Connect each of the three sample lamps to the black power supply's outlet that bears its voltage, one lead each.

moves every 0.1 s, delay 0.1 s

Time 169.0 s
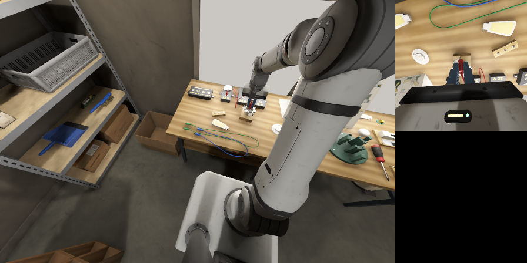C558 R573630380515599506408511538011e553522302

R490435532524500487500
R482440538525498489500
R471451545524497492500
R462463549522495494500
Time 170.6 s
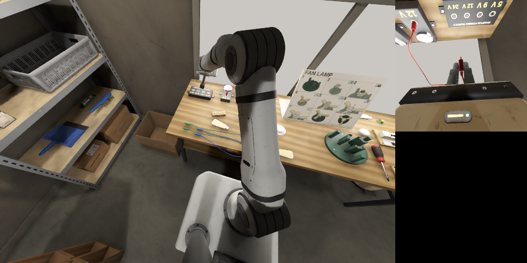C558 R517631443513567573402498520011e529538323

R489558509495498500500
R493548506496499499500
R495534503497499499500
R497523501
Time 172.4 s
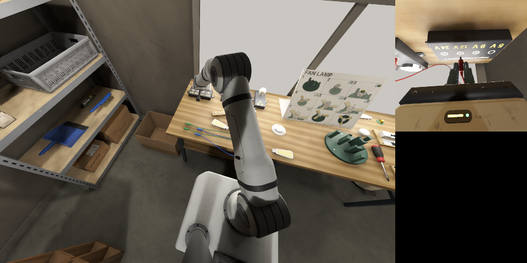C558 R511660446512572568401500517011e523557338

R500504500
R500505500
R500505500
R500505500
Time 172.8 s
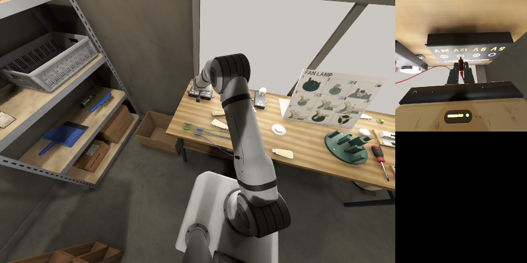C558 R511662447512572568401500517011e522559338

R500506499
R500506499
R500507499
R500508499
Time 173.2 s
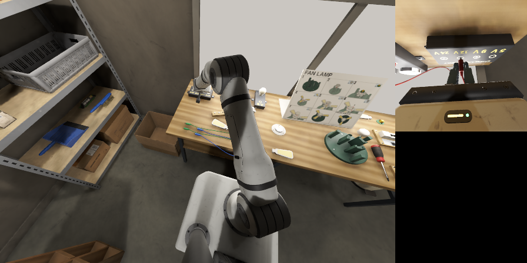C558 R511663447512572568402500517011e522560339

R500508499
R500509499
R500510499
R500510499
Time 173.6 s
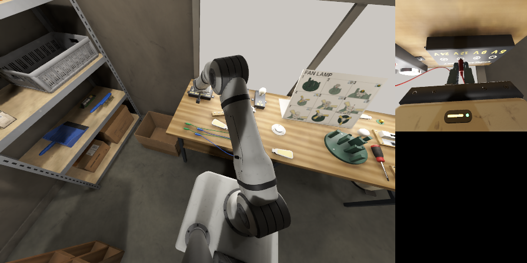C558 R511664447512572569402500517011e522560340

R500511499
hold
hold
R500503499
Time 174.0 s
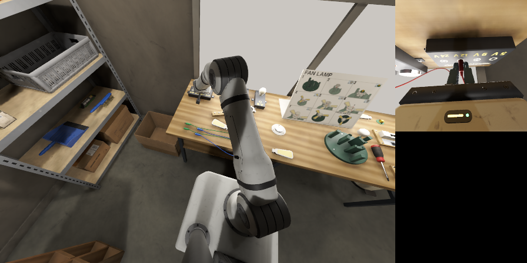C558 R511665447512572569402500517011e522561340

R500499499
hold
R500498499
hold
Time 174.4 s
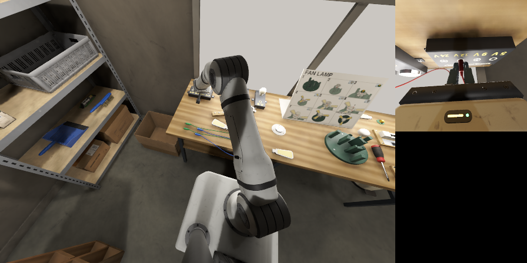C558 R511665446512572568401500517011e522560339

hold
R500498499500500500515
hold
hold
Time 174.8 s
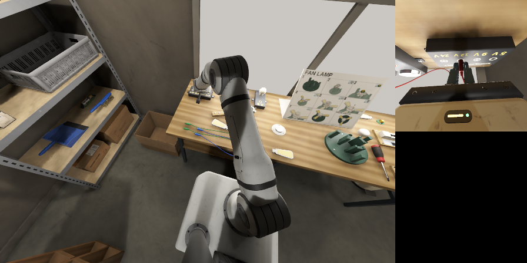C558 R511665446512573568402500517011e522560339

hold
hold
hold
R500499498
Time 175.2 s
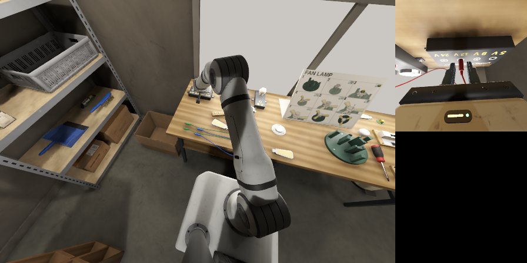C558 R511664446512573568402500517026e522560339

R498495492
R497489483
R495480472
R495474464500501502500
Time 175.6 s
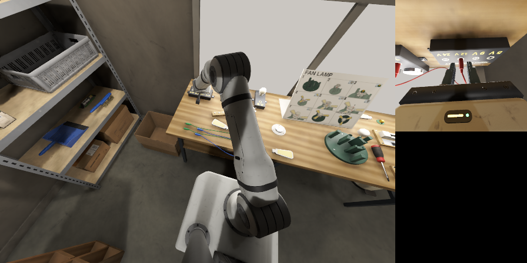C558 R511662442512573568401500517026e522557337

R495472462496506507500
R496474463492511512500
R497479465490513515500
R498483465490514516500
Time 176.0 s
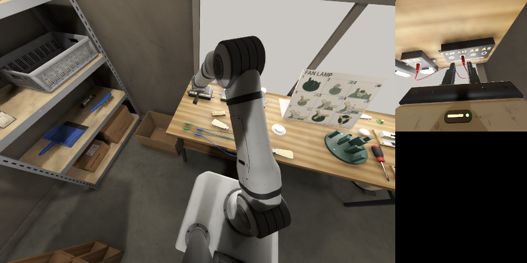C558 R509651427510578562404490527026e523544327

R501486466489515517500
R502487467489516518500
R504488467488516519500
R505489466488516519500
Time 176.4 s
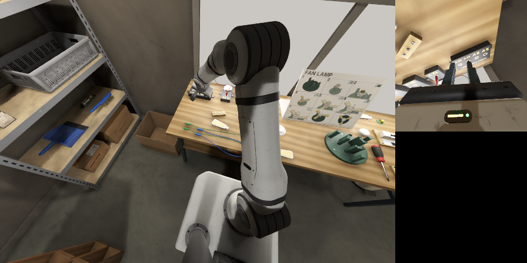C558 R509645414502586550416474548026e527534318

R505491466488517520500
R504492467488517520500
R504493468488517521500
R505494468488517521500
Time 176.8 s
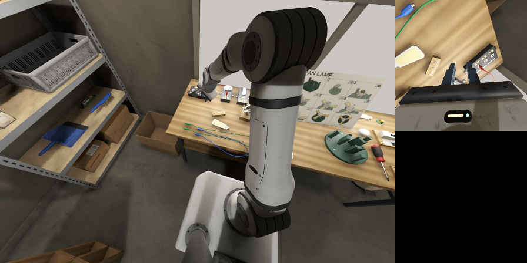C558 R512641401488592537439464570026e533528310

R505497468488518521500
R505499468488518520500
R505502468488517520500
R505504468488517520500
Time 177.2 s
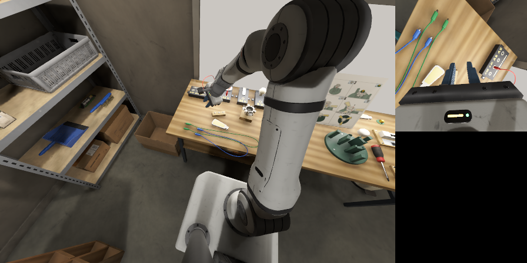C558 R514640388470591528469463588026e539523305

R505507469488517520500
R505509470488517520500
R505513470488517520500
R505516471489517520500
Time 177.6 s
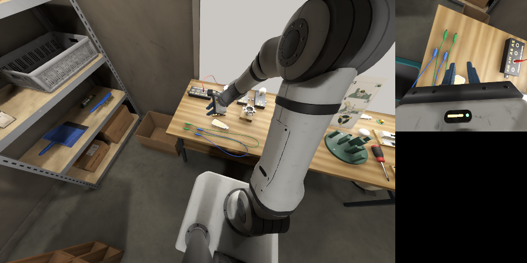C558 R516644376451584523500474597026e545522303

R503522473489517519500
R501527477489517518500
R498531484491514516500
R496531492493511512500
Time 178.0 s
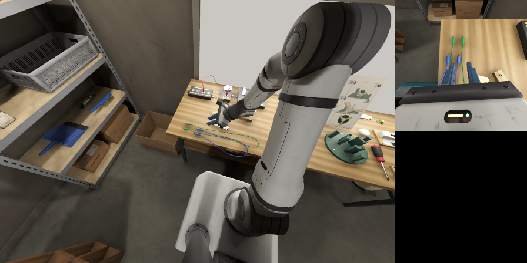C558 R517653365436573524527493596026e550526309

R496526498496506507500
R496519499
R498510500
hold
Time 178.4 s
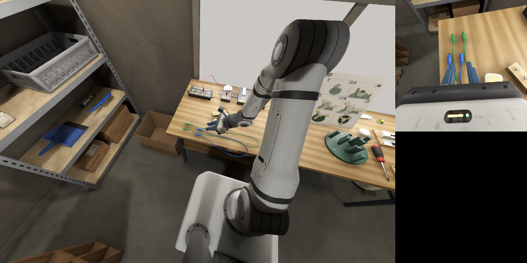C558 R516663363431568525534500594026e552534320

hold
hold
R496501502500500500491
R491503504
R485505505
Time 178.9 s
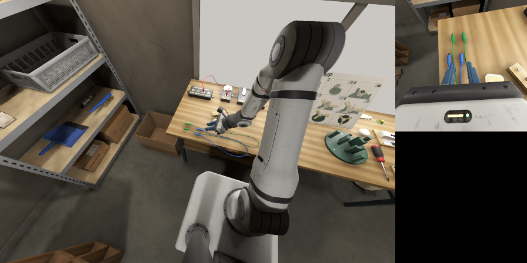C558 R514664364431568525534500594026e552535321

R483507506
R483510506
R485513506
R489515504
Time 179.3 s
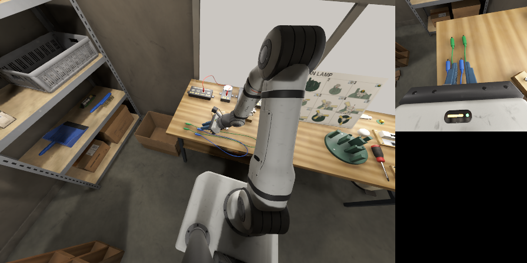C558 R508667366431568525534500594017e547537324

R493514503
R497511501
R498508501
R499505499
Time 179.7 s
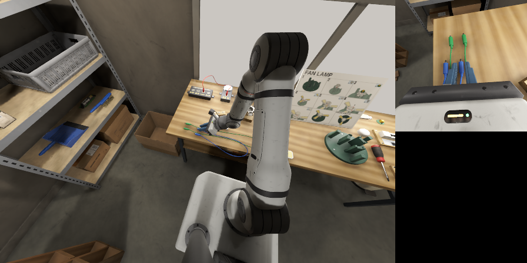C558 R505672367431568525534500594017e545542329

R499503497
R499501496
R499501496
R499502498
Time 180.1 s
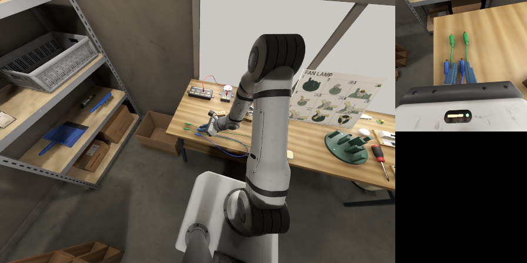C558 R505674366431568525534500594017e545543330

R499503499
R500503500
R500503500
R500503500500500499500
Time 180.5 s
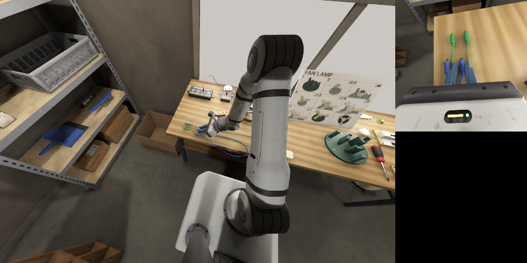C558 R505674366431568525534500594017e544544331

hold
R500503499500500499484
hold
hold
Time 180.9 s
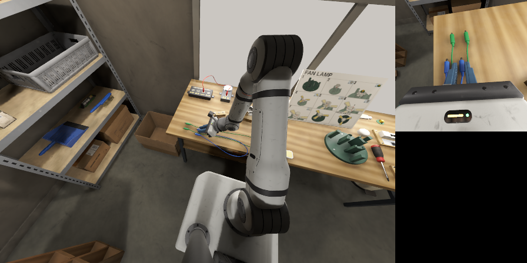C558 R505675366432568526534499594013e544544331

R500501500499500500500
hold
hold
R499492502501501500500
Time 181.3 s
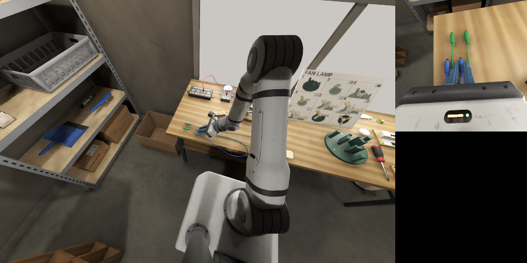C558 R505675366432568525534500594011e544544331

R499481503504500500500
R499463503507497499500
R500451503509492497500
R501440503511486493500
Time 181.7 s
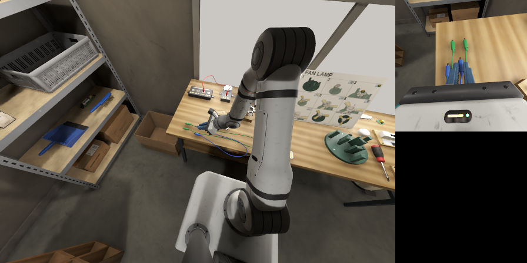C558 R504665367432568528532494594011e544538325

R501437503512481490500
R502439503513480487500
R502445503513480485500
R503450504513482483500
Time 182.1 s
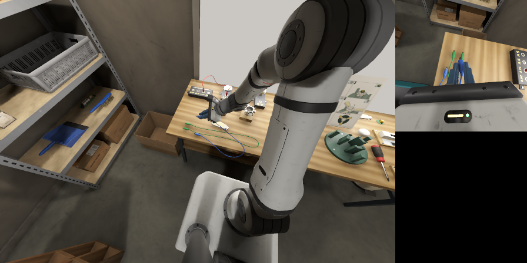C558 R505641369436573524506474596011e544523304

R504453505513483481500
R504455506514485481500
R505457509515486480500
R506459512516487480500
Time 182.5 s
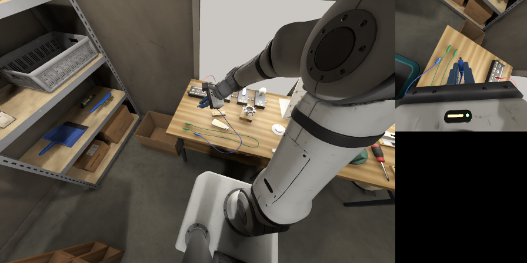C558 R507621371451583526476458588011e543515286

R507460517516489479500
R508462524517491479500
R509465531517492479500
R511474541516492478500
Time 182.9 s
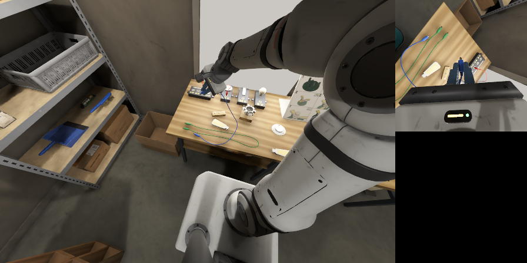C558 R509605379471587540451451572011e543512275

R513486550515493476500
R514502556513493475500
R514516558512493475500
R514528558511492475500
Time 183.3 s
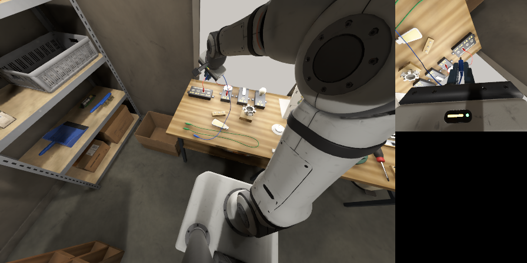C558 R514600399494584554429458556011e540514282

R514535559510490475500
R513542558509488476500
R511548555508487479500
R509554550506487482500
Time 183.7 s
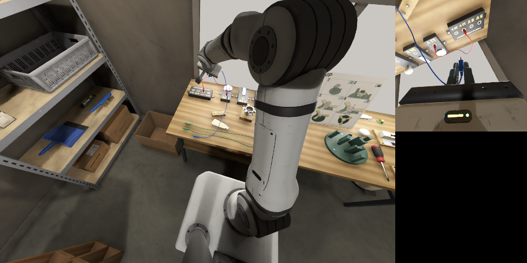C558 R519615422511575565411479540011e533523303

R507558545504487484500
R506563537502489488500
R504564529499491491500
R502558519497495495500
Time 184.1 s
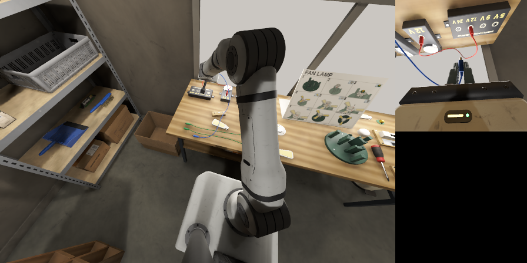C558 R521638439514570570403495524011e529538323

R501549512497498498500
R501536506497500499500
R502525503
R501513501
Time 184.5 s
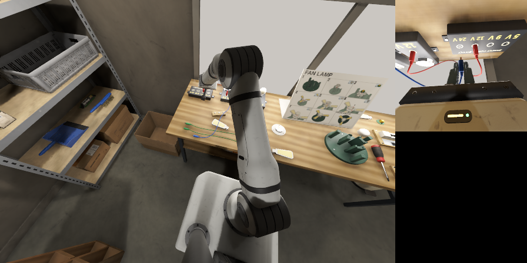C558 R521656444515572567402500521011e527552335

hold
R500500499
hold
hold
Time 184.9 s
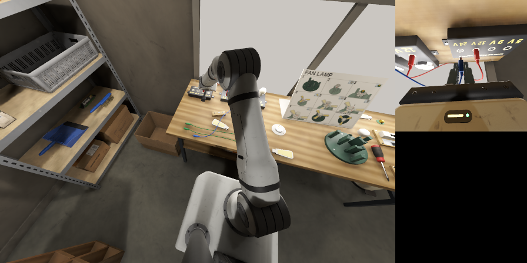C558 R521658444515573567402500521011e527554336

hold
hold
hold
hold
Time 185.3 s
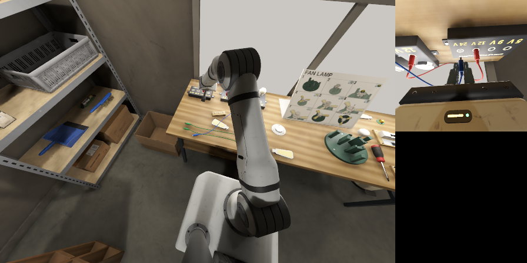C558 R521658444515573567402500521011e527554336

hold
hold
hold
R500501500
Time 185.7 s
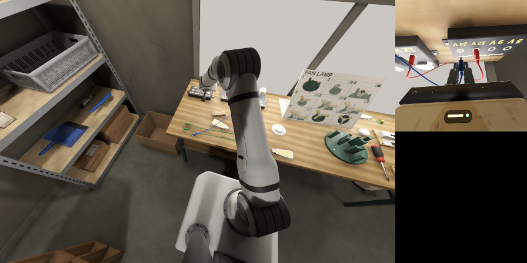C558 R521658444515573567402500521011e527554336

R500502499
R500504499
R499504498
R499505499
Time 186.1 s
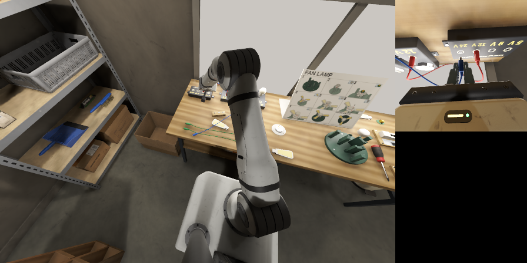C558 R521659444515573567402500521011e527554336

R499504499
R500504500
R500504500
R500505500
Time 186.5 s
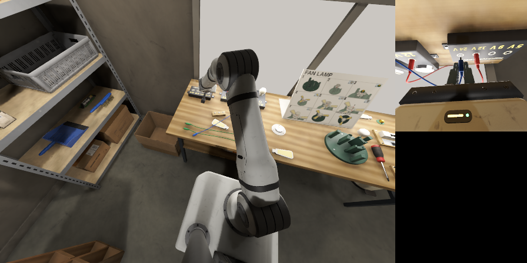C558 R521661443515573567402500521011e527555337

R500505500
R500505499
R500505499
R500506499
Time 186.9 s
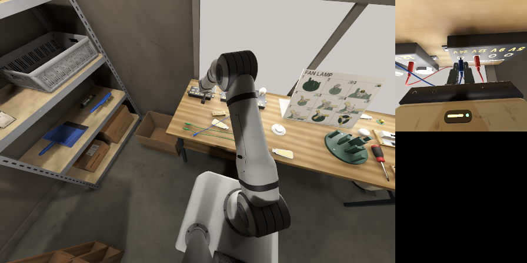C558 R521663443515573567402500521011e526556338

R500507499
R500507499
R500508499
R500508499
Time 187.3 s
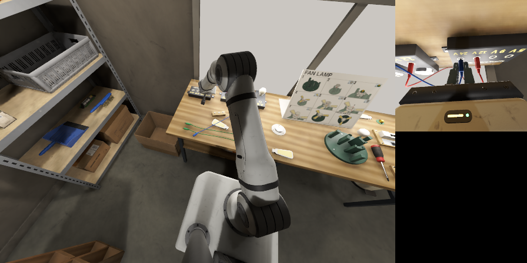C558 R521664444515572568402500521011e526557339

R500509499
R500509499
R500510500
hold
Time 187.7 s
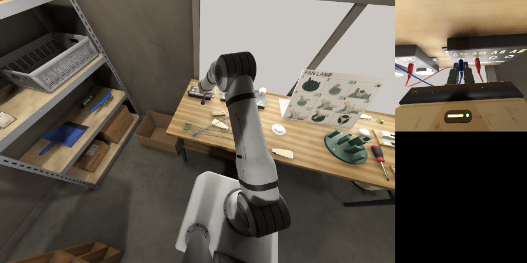C558 R521664444515572568402500521011e526557339

hold
R500506499
hold
hold
